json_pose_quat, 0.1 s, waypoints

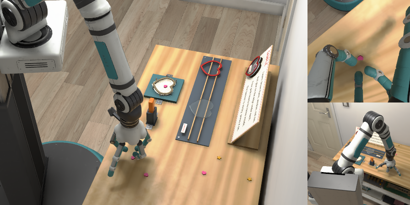R 384 -307 31, 0 0 -100, 96 -30 0, 23, tips 0 -20 132, 113 -36 129, 12 16 132, -12 16 133, -112 -36 129. Base. Camera 409 -1326 1273, 4 71 -70, 100 -6 -1
{"arm": {"position": [0.384, -0.307, 0.031], "rotation": [0.001, -0.805, -0.593, 0.000], "gripper": 0.023, "thumb": [0.000, -0.020, 0.132], "index": [0.113, -0.036, 0.129], "middle": [0.012, 0.016, 0.132], "ring": [-0.012, 0.016, 0.133], "little": [-0.112, -0.036, 0.129]}, "base": [0.000, 0.000, 0.000]}

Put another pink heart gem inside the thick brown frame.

{"arm": {"position": [0.386, -0.307, 0.027], "rotation": [-0.002, -0.805, -0.593, 0.001], "gripper": 0.025, "index": [0.113, -0.037, 0.129], "middle": [0.012, 0.017, 0.132], "ring": [-0.012, 0.016, 0.132]}, "base": [0.000, 0.000, 0.001]}
